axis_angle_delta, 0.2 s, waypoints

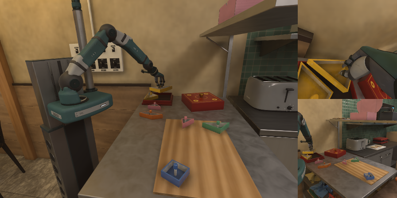R 171 666 114, 1 14 -99, 20 97 14, 6, tips 15 33 124, 22 55 126, 4 54 125. Base. Camera 866 -381 431, -58 74 -32, 79 61 -4

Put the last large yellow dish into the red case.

position: 0.1 0.1 -0.8; rotation: 0.51 0.59 -0.63 3.2; gripper: 0.0; thumb: 0.4 1.2 -0.4; index: -0.1 -1.0 -0.4; middle: 0.0 -0.2 -0.1
